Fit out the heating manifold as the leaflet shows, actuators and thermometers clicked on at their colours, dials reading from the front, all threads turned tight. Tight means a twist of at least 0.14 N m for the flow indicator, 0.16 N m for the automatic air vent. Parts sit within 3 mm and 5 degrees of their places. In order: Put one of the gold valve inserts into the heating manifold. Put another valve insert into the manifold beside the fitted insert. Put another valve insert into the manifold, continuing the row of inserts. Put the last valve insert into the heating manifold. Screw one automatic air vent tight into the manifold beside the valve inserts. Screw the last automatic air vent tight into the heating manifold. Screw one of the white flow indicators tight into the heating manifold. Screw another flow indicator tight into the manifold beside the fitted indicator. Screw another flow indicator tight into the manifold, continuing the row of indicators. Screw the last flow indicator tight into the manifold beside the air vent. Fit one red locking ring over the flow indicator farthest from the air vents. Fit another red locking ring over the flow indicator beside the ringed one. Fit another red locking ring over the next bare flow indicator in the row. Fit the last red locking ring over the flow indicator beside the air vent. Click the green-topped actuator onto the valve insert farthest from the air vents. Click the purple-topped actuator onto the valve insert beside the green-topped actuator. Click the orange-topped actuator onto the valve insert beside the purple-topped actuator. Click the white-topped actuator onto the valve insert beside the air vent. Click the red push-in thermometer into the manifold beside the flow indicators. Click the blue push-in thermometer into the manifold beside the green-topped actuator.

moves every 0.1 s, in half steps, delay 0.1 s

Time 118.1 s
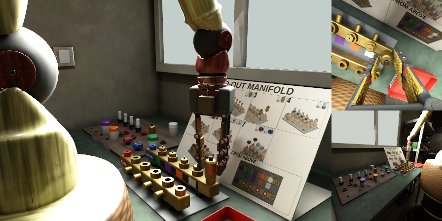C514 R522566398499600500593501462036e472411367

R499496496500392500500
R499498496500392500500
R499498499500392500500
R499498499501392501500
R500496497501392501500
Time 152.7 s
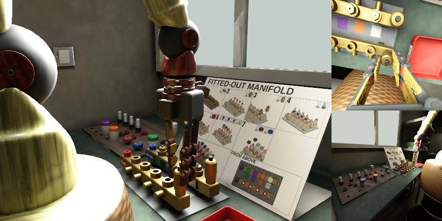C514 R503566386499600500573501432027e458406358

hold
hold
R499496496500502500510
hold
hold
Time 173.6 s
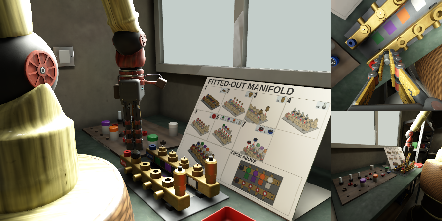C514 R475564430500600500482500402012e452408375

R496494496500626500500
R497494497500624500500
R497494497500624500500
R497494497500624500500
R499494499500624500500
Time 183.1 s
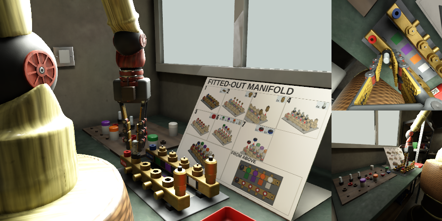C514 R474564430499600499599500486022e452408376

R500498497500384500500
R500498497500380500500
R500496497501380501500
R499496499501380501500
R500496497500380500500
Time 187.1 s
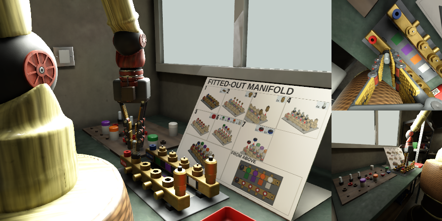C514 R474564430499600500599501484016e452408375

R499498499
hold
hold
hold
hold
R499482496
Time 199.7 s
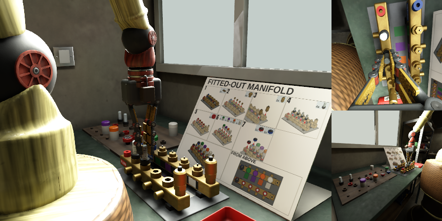C514 R482563419500600499593501536012e453407368

R500500497500616500510
R500500497500574500500
R500500497500528500500
R500500497500506500500
hold
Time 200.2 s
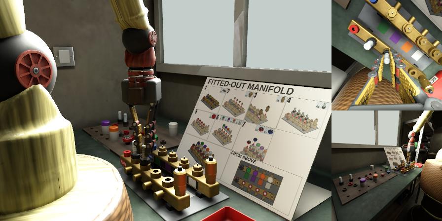C514 R482564419499600499596500471016e453407368

hold
R497496497500492500500
R497496497500450500500
R497496497500404500500
R500496497500382500500
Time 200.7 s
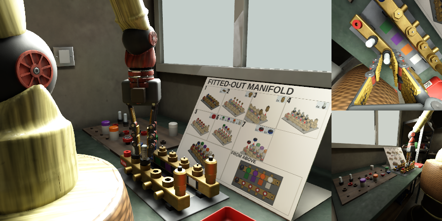C514 R482564419499600499600501495022e453407369

R500498497500378500500
R500498497500378500500
R497498497500376500500
R497496497501376501500
R500496497501378501500
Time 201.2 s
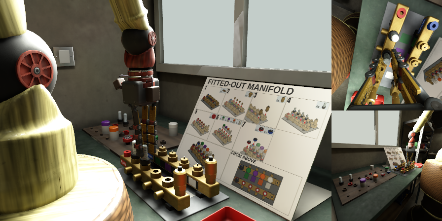C514 R482564419500600499549501587022e453407369

R500496497500378500500
R499498499500376500500
R499498499500376500500
R500498497500378500500
R500496497500378500500
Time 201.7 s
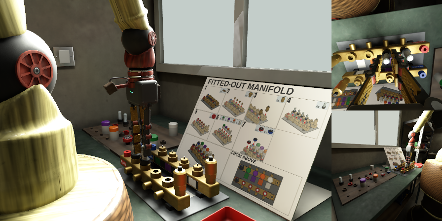C514 R482564419500600499443501582022e453407369

R500496497500378500500
R499496499500376500500
R497498497500376500500
R497498497500378500500
R500498497500378500500
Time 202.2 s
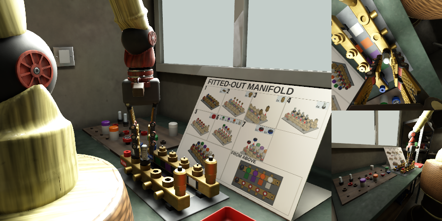C514 R482564419500600499401500484022e453407369

R500496497500376500500
R500496497500376500500
R497498497500378500500
R499498499500378500500
R499498499500378500500
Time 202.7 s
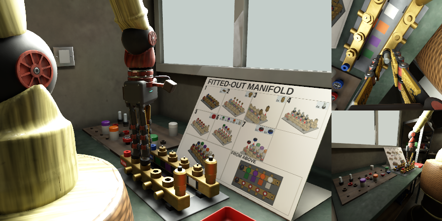C514 R482564419500600499471499404022e453407369

R500496497501376501500
R499496496501376501500
R499496496500386500485
R499498499500428500500
R499498499500472500500
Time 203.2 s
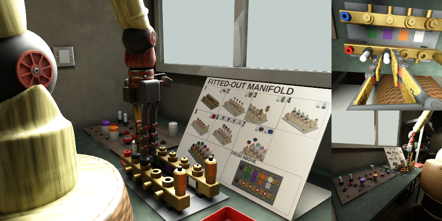C514 R482564419500600499570500428022e453407369

hold
hold
hold
hold
hold
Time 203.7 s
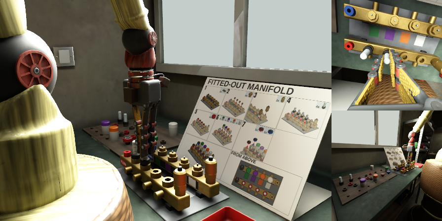C514 R482564419499600499573500432013e453407369

hold
hold
hold
hold
R500496497500550500500
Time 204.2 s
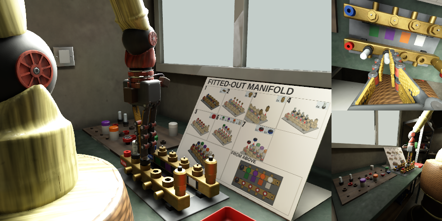C514 R482564419499600499573500432012e453407369

R500496497500598500500
R500496497501620499500
R500496497501622499500
R500496497500624500500
R500496497500624500500
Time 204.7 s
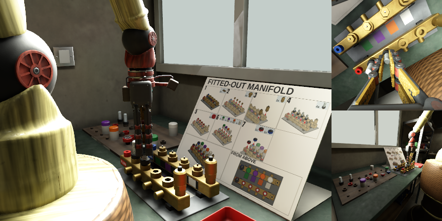C514 R482564419500600500492500400012e453407369

R497496497500624500500
R497496497500622500500
R497496497500622500500
R497496497500624500500
R497496497500624500500
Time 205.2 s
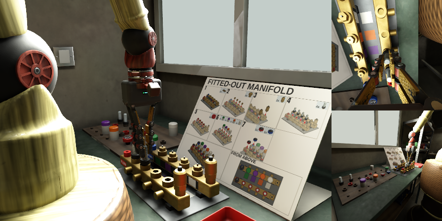C514 R482564419500600500407500464012e453407369

R497496497500622500500
R497496497500622500500
R499496499500624500500
R499496499500624500500
R499496499500624500500
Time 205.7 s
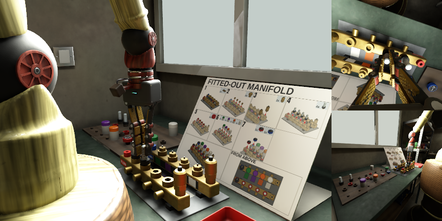C514 R482564419500600499427500568012e453407369

R499496499500624500500
R499496499500624500500
R499496499500622500500
R499496499500622500500
R499496499500624500500
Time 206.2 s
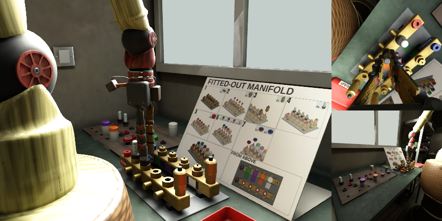C514 R482564419500600499530501595012e453407369

R499496499500624500500
R499496499500622500500
R499496499500622500500
R499496499500624500500
R499496499500616500510
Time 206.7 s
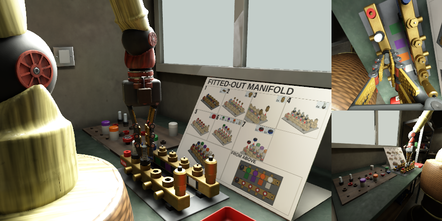C514 R482564419500600499599501515012e453407369

R499496499500574500500
R500496497500528500500
hold
hold
hold
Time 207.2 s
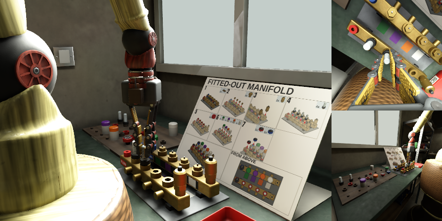C514 R482564419499600499596500471017e453407369

hold
hold
R497498497500492500500
R499498499500450500500
R499496499500404500500
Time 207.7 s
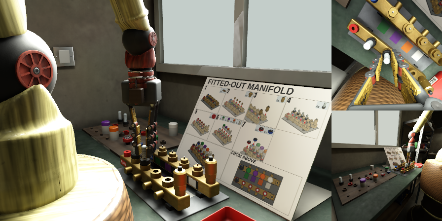C514 R482564419499600499597500477022e453407369

R499496499500382500500
R499496496500378500500
R499498496500378500500
R500496497501378501500
R500496497501376501500
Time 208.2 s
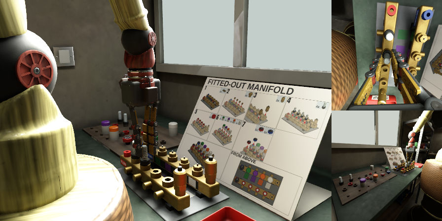C514 R482564419500600499567501574022e453407369

R500498497500376500500
R499498499500378500500
R499498499500378500500
R499496499500376500500
R499496496500376500500
